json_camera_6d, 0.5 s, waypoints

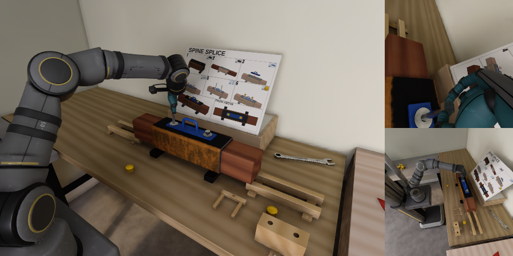R -70 -61 830, 2 87 49, -13 -49 86, 6, tips 15 25 90, 16 50 91, 5 37 53. Base. Camera 1348, -2 -88 -48
{"arm": {"position": [-0.070, -0.061, 0.830], "rotation": [-0.991, 0.081, -0.107, -0.133, -0.486, 0.864], "gripper": 0.006, "thumb": [0.015, 0.025, 0.090], "index": [0.016, 0.050, 0.091], "middle": [0.005, 0.037, 0.053]}, "base": [0.000, 0.000, 0.000]}

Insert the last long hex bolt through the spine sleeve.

{"arm": {"position": [-0.069, -0.024, 0.850], "rotation": [-0.919, 0.208, -0.336, -0.395, -0.449, 0.802], "gripper": 0.000, "thumb": [0.016, 0.032, 0.088], "index": [0.017, 0.042, 0.087], "middle": [0.005, 0.037, 0.053]}, "base": [0.000, 0.000, 0.000]}
